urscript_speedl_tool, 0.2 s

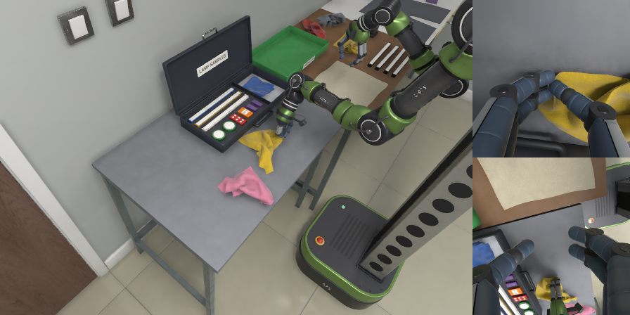R 496 698 1116, 0 100 0, 67 0 -74, 39, tips 0 -29 145, 12 28 147, -12 28 147. L 244 928 899, 5 100 6, -63 8 -77, 0, tips 0 6 146, 12 -5 148, -12 -5 148. Base. Camera 1761, 4 77 63, 100 -5 0

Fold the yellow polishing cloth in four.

speedl(in_tool([0.000, 0.000, 0.000, 0.00, 0.00, 0.00]), a=5) # right
rq_move(175) # right
set_thumb([0.000, 0.000, 0.000]) # right
set_index([0.000, 0.000, 0.000]) # right
set_middle([0.000, 0.000, 0.000]) # right
speedl(in_tool([0.004, -0.010, -0.064, 0.00, 0.00, 0.08]), a=5) # left
rq_move(255) # left
set_thumb([0.000, 0.000, 0.000]) # left
set_index([0.000, 0.000, 0.000]) # left
set_middle([0.000, 0.000, 0.000]) # left
set_base([0.000, 0.000, 0.00])
